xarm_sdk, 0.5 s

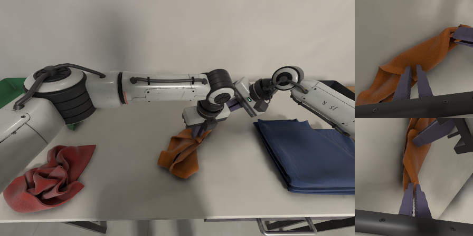R 575 -163 879, 30 53 -79, 46 65 61, 5. L 483 -73 854, 24 7 -97, 28 -96 0, 14. Base. Head 0 46. Camera 150 0 1284, 70 0 -72, 0 -100 0
right.set_servo_cartesian([575.4, -162.9, 878.5, 142.5, -2.8, 146.6])
right.set_gripper_position(35)
left.set_servo_cartesian([483.4, -73.0, 853.9, -179.8, -14.3, 16.3])
left.set_gripper_position(93)
base.move(0.0, 0.0, 0.0)
head.move(0.0, 45.9)

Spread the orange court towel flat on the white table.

right.set_servo_cartesian([575.6, -162.8, 878.7, 142.5, -2.8, 146.6])
right.set_gripper_position(40)
left.set_servo_cartesian([483.5, -73.1, 851.6, -179.8, -14.3, 16.3])
left.set_gripper_position(56)
